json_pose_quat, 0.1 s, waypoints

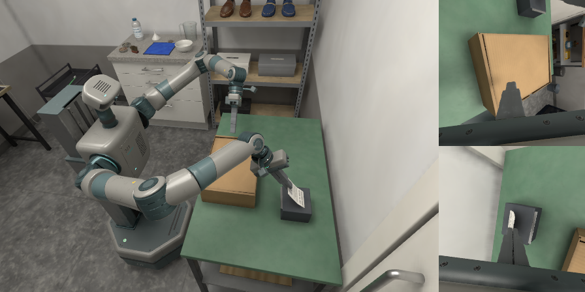R 831 -134 158, 57 1 -82, -82 -2 -57, 0. L 577 141 162, 0 -64 -76, 0 -76 64, 0. Base. Camera 726 -698 929, -18 68 -71, 98 19 -7
{"right": {"position": [0.831, -0.134, 0.158], "rotation": [0.214, -0.683, 0.667, -0.209], "gripper": 0.000}, "left": {"position": [0.577, 0.141, 0.162], "rotation": [0.343, 0.939, 0.002, 0.001], "gripper": 0.000}, "base": [0.000, 0.000, 0.000]}

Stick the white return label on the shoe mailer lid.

{"right": {"position": [0.844, -0.133, 0.198], "rotation": [0.216, -0.681, 0.667, -0.211]}, "left": {"position": [0.577, 0.142, 0.162]}, "base": [0.000, 0.001, 0.000]}
